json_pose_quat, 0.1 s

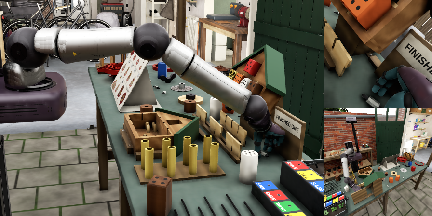R 777 -73 19, 7 16 -98, 85 51 15, 39, tips 14 16 124, 24 70 125, 7 71 125, -10 40 66, -22 39 59. Base. Camera 158 -1192 561, 23 92 -31, 97 -23 2
{"arm": {"position": [0.777, -0.073, 0.019], "rotation": [0.008, -0.485, -0.870, -0.088], "gripper": 0.039, "thumb": [0.014, 0.016, 0.124], "index": [0.024, 0.070, 0.125], "middle": [0.007, 0.071, 0.125], "ring": [-0.010, 0.040, 0.066], "little": [-0.022, 0.039, 0.059]}, "base": [0.000, 0.000, 0.000]}

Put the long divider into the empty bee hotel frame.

{"arm": {"position": [0.776, -0.073, 0.026], "rotation": [0.008, -0.485, -0.870, -0.089], "gripper": 0.041, "thumb": [0.014, 0.014, 0.125], "ring": [-0.010, 0.040, 0.065], "little": [-0.021, 0.039, 0.060]}}
